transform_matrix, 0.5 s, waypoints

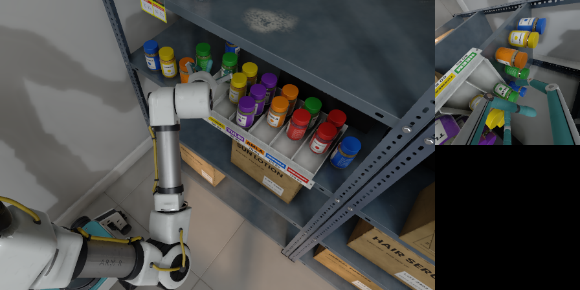R 671 -78 908, 67 48 -57, 60 12 79, 83, tips 0 54 154, 25 14 200, -53 30 200. Base. Camera 183 -520 1573, 40 33 -85, 63 -77 0
matrix: -0.446 0.598 0.666 0.671 0.871 0.121 0.475 -0.078 0.204 0.793 -0.575 0.908; gripper: 0.083; thumb: 0.000 0.054 0.154; index: 0.025 0.014 0.200; middle: -0.053 0.030 0.200
base: 0.000 0.000 0.000

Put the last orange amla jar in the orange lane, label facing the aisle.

matrix: -0.862 0.431 0.266 0.667 0.463 0.456 0.760 0.009 0.206 0.778 -0.593 0.903
